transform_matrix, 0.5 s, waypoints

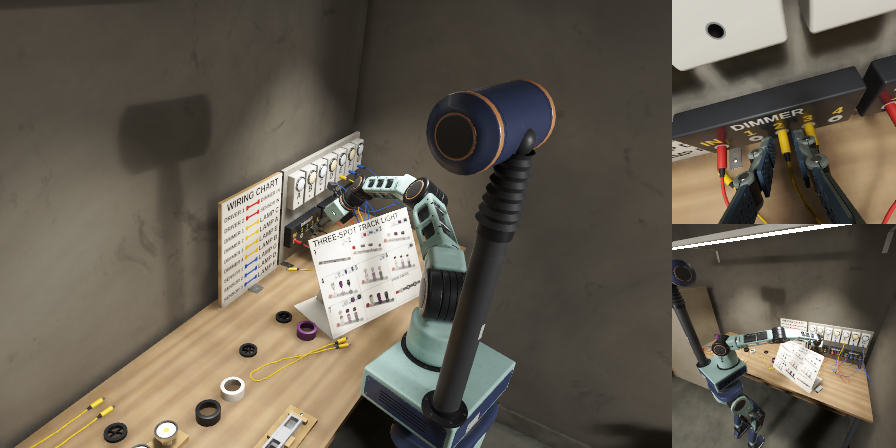R 742 -358 110, 60 15 -79, 24 -97 0, 25. Base. Camera -352 870 1036, 55 -68 -48, -74 -67 10
matrix: 0.765 0.236 0.600 0.742 0.182 -0.972 0.149 -0.358 0.618 -0.005 -0.786 0.110; gripper: 0.025
base: 0.000 0.000 0.000

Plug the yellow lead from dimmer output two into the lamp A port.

matrix: 0.803 0.375 0.463 0.687 0.323 -0.927 0.189 -0.355 0.500 -0.002 -0.866 0.180
